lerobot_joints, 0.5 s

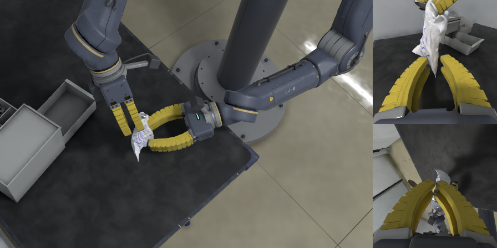R joints 68 -7 -52 34 96 -89 84, 758 129 152, 2 50 -87, -46 -77 -45, 2. L joints 14 13 -16 86 62 -28 154, 715 141 56, 85 -48 -22, -47 -88 10, 27. Camera 1103 449 1115, -40 -22 -89, -68 73 12
{"right_j1.pos": 68.2, "right_j2.pos": -7.3, "right_j3.pos": -52.2, "right_j4.pos": 33.8, "right_j5.pos": 96.1, "right_j6.pos": -89.2, "right_j7.pos": 83.6, "right_grip.pos": 2, "left_j1.pos": 14.3, "left_j2.pos": 13.4, "left_j3.pos": -15.9, "left_j4.pos": 85.9, "left_j5.pos": 62.0, "left_j6.pos": -27.9, "left_j7.pos": 153.6, "left_grip.pos": 24}

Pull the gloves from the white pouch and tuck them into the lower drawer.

{"right_j1.pos": 69.3, "right_j2.pos": -7.3, "right_j3.pos": -51.7, "right_j4.pos": 33.8, "right_j5.pos": 96.8, "right_j6.pos": -90.6, "right_j7.pos": 84.5, "right_grip.pos": 0, "left_j1.pos": 14.3, "left_j2.pos": 13.4, "left_j3.pos": -15.9, "left_j4.pos": 85.9, "left_j5.pos": 62.0, "left_j6.pos": -27.9, "left_j7.pos": 153.6, "left_grip.pos": 23}
